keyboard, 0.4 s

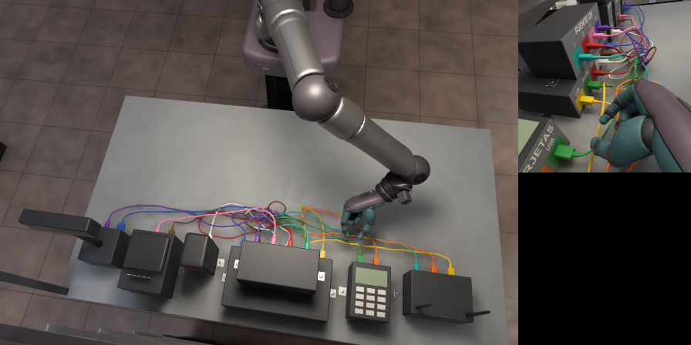R 188 1077 278, -14 71 -69, -98 0 21, 10, tips 15 29 124, 15 64 125, 6 43 74, -10 40 66, -21 39 59. Base. Camera 1950, -6 91 40, 100 7 0

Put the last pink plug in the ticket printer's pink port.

> a47 r4 w14 x1
